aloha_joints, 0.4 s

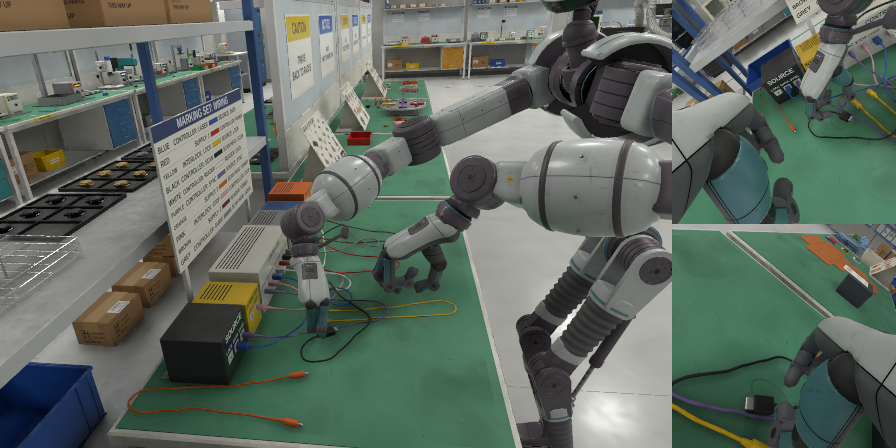R joints 89 -16 -92 39 108 -54 -59, 687 407 25, -1 1 -100, -20 98 1, 10, tips 24 37 133, 26 80 136, 8 54 93. L joints 120 103 -114 132 50 -56 51, 490 495 184, 1 2 -100, -98 -17 -1, 10, tips 24 -37 133, 26 -80 136, 9 -54 93. Torso joints 510. Base. Camera 493 1275 675, 15 -90 -40, -99 -14 -5
[2.093, 1.792, -1.983, 2.310, 0.876, -0.984, 0.897, 0.09, 0.024, -0.037, 0.133, 0.026, -0.080, 0.136, 0.009, -0.054, 0.093, 1.554, -0.282, -1.598, 0.674, 1.879, -0.950, -1.024, 0.09, 0.024, 0.037, 0.133, 0.026, 0.080, 0.136, 0.008, 0.054, 0.093, 0.510, 0.000, 0.000, 0.000]

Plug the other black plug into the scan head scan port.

[2.092, 1.793, -1.983, 2.309, 0.877, -0.982, 0.896, 0.08, 0.024, -0.037, 0.134, 0.026, -0.079, 0.136, 0.009, -0.054, 0.093, 1.533, -0.361, -1.562, 0.505, 1.903, -1.038, -1.224, 0.05, 0.025, 0.042, 0.131, 0.027, 0.074, 0.133, 0.009, 0.054, 0.092, 0.510, 0.000, 0.000, 0.000]
